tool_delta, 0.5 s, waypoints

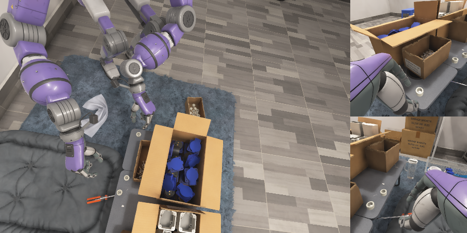R -177 663 113, 43 90 -12, -19 -4 -98, 20, tips 15 23 124, 15 71 126, 6 43 74, -10 40 66. L -48 680 295, -22 89 -40, -84 3 54, 20, tips 15 -22 124, 16 -71 125, 6 -44 74, -10 -40 66. Camera 970, 13 89 44, 99 -15 0

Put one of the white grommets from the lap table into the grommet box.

R500500500500500500501t500500500i500500500m500500500r500501500 L508486529500500500499t500498500i500501500m499500500r500500500
